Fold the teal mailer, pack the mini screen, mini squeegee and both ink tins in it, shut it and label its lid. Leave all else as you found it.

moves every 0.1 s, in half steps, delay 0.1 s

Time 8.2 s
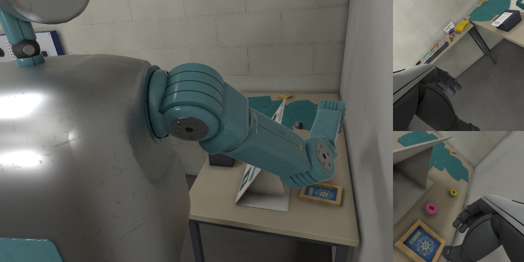C529 R591650463500600500545500590037t515520624i521573625m504573625e546598378 L377630463500600500476500403073t515497625i521409626m504409625e333609384

R500544500e502544498 L500542500e498542502
R500542500e502544498 L500542500e498542504
R500544500e502546498 L500544500e498542502
R500546500e502546500 L500544500e498542502
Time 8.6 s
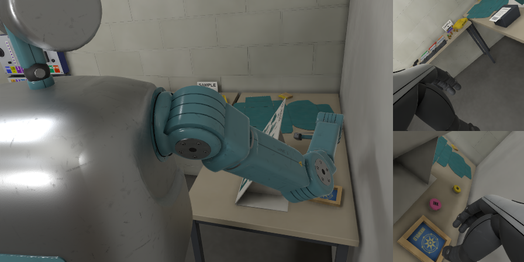C529 R591660463500600500544500590037t515520624i521573625m504573625e547608378 L377639463500600500476500403073t515497625i521409626m504409625e332618384

R500546500e500546500 L500546500e498542502
R500544500e502546500 L500546500498500500500e496540502
R500540500e502544498 L500540498e496540504
R500538500e504544498 L500538500e496540502
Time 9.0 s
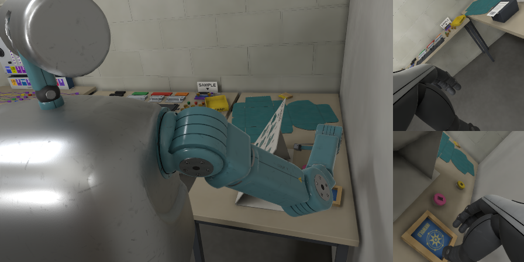C529 R591669463500600500544500590037t515520624i521573625m504573625e547618378 L377649463500600500476500403073t515497625i521409626m504409625e332627385

R500542500e502544500 L500542500e498540500
R500542500e502544500 L500542500e498540500
R500542500e502544500 L500542500e496540500
R500540500e504544498 L500540500e496538502
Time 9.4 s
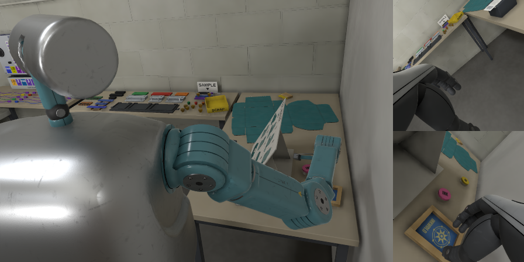C529 R591678463500600500544500590037t515520624i521573625m504573625e547627378 L377658463500600499476499403073t515497625i521409626m504409625e331636385

R500540500e504544498 L500540500e496538502
R500542500e504544498 L500542500e496540500
R500542500e504544498 L500542500e496540500
R500534500e506542497 L500536500e495538505
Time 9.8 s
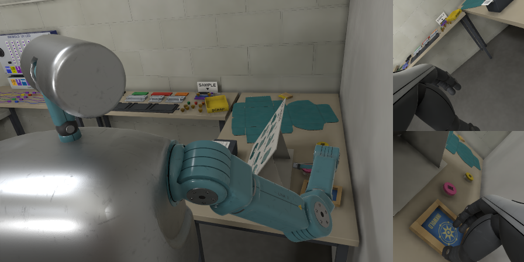C529 R591687463500600500545500590037t515520624i521573625m504573625e548637377 L377667463500600499476499403073t515497625i521409626m504409625e330644385

R500526500e506540497 L500526500e493534507
R500518500e504528498 L500518500e495524505
R500510500e502514498 L500510500e496510502
Re502502500 L500504500502500500500
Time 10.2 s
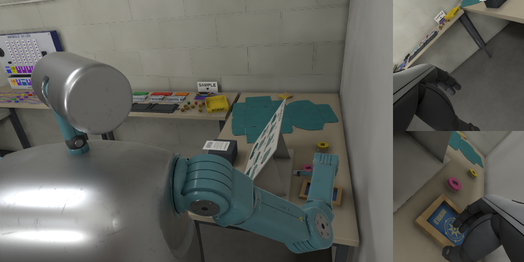C529 R591693463500600500545500590037t515520624i521573625m504573625e549645377 L377673463500600499476499403073t515497625i521409626m504409625e329651387

hold
hold
hold
R500516500t500505500i500495500m500496500
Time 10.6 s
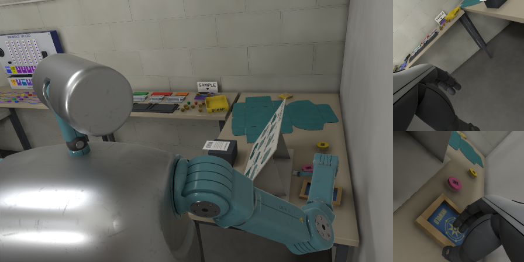C529 R591693463500600500545500590037t515520624i521573625m504573625e549645376 L377673463500600500476500403073t515497625i521409626m504409625e329652386

R500530498500500498500m500495500
R500538498t500505500i500495500m500495500
R500536498t500504500i500496500m500496500
R500522500t500508498i500494498m500498499
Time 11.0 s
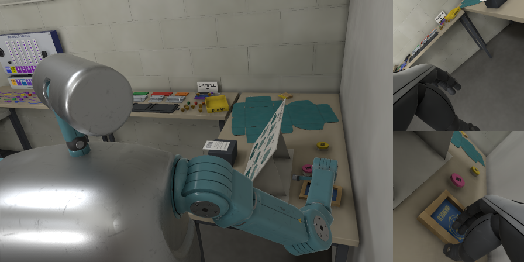C529 R591698463500600500544500590028t515525624i521568625m504569625e548646377 L377673463500600500476500403073t515497625i521409626m504409625e329652386

Rt500501500i500499500m500498500
Rt500504499i500496499m500498499
R498506498t501511497i500492498m500496499
Rt502518495i499488497m500494498
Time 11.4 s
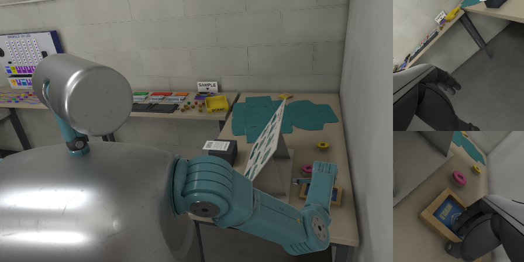C529 R591700463501600500545499590021t515529624i521564625m504566625e547646377 L377673463500600500476500403073t515497625i521409626m504409625e329652386

R498504496t502520493i499488496m500494498
R498502496498500502500i499490497
Rt502518493i500487495m500495499
Ri500486495
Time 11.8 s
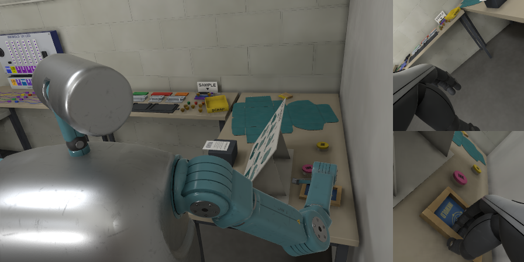C529 R590700463500600500545500589010t515536622i520560624m504561623e547647377 L377673463500600500476500403073t515497625i521409626m504409625e329652386

Rt502518493m500494499
Rt502519493i499485495
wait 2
R500502498
R500500498
R500490498
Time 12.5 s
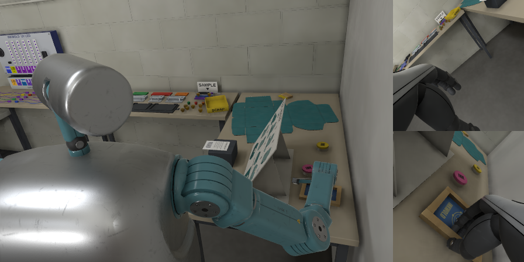C529 R590700463500600500545500589009t515535623i520559624m504560624e548646377 L377673463500600500476500403073t515497625i521409626m504409625e329652386

R500478500
R500460502
R500452502t503520492m501494497
R500466500
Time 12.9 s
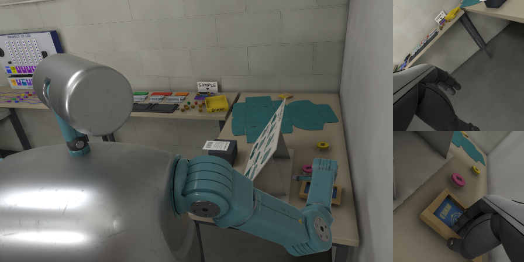C529 R590696462500600499545501589009t515535623i520559624m504560624e549646376 L377673463500600500476500403073t515497625i521409626m504409625e329652386

hold
hold
hold
R476498465500498500500
